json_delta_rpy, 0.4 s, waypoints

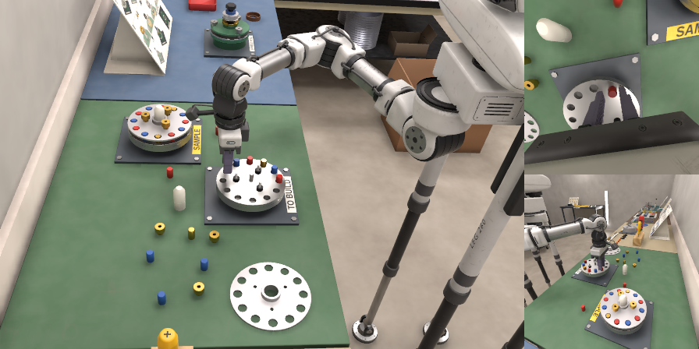R 692 -55 936, 0 0 -100, 5 -100 0, 26. Base. Camera 743 895 1729, -11 -75 -65, -99 7 8

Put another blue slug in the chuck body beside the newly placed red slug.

{"arm": {"position": {"x": 11.5, "y": 57.9, "z": 22.7}, "rotation": {"roll": 0.0, "pitch": 0.0, "yaw": 5.6}}, "base": {"forward": -0.6, "left": -0.3, "turn_left": 0.0}}
